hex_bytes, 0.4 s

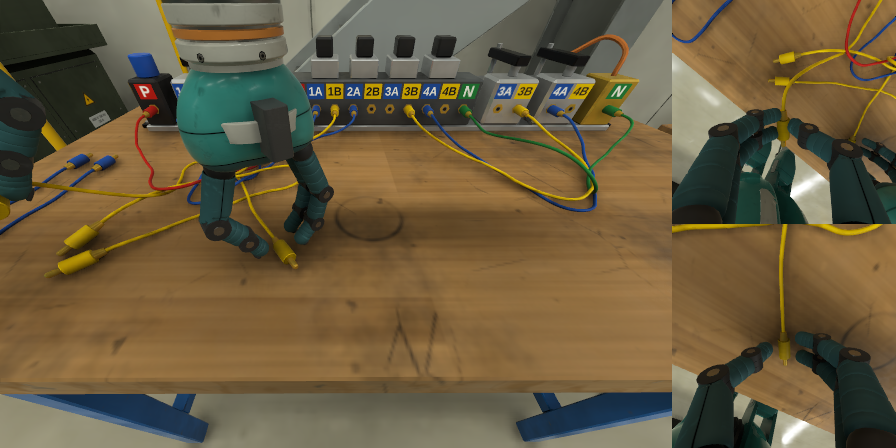R -59 174 171, 0 100 -1, 80 0 60, 24, tips 0 -21 146, 12 20 146, -12 20 146. L -233 91 131, 0 100 -1, 73 1 68, 6, tips 0 12 144, 12 -11 146, -12 -12 146. Base. Head 0 43. Camera 202, 0 68 73, 100 0 0

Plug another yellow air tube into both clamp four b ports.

8048048A8800800800EAE80086B8008007A78018007AC801800800800800800800FFF800800800800800800800800800800800800800800
